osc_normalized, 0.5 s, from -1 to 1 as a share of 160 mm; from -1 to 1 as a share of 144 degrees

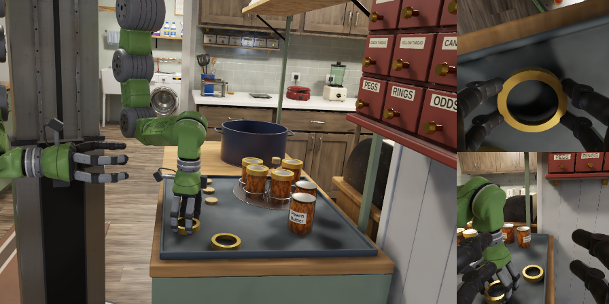R 446 32 236, 31 95 1, 95 -31 1, 80, tips 18 -48 146, 18 48 146, -18 48 146, -18 -49 147. L 397 224 27, 0 0 -100, -74 67 0, 55, tips 19 35 146, 18 -36 146, -18 -36 146, -18 35 146. Base. Camera 1211 -228 485, -79 55 -27, 56 83 7

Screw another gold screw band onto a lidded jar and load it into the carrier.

[0.000, 0.000, 0.000, 0.000, 0.000, 0.000, -0.28, 0.000, 0.000, 0.000, 0.000, 0.000, 0.000, 0.000, 0.000, 0.000, 0.000, 0.000, 0.000, 0.141, 0.621, 0.289, 0.002, 0.000, 0.217, 0.36, 0.000, 0.000, 0.000, 0.000, 0.000, 0.000, 0.000, 0.000, 0.000, 0.000, 0.000, 0.000, 0.000, 0.000, 0.000]
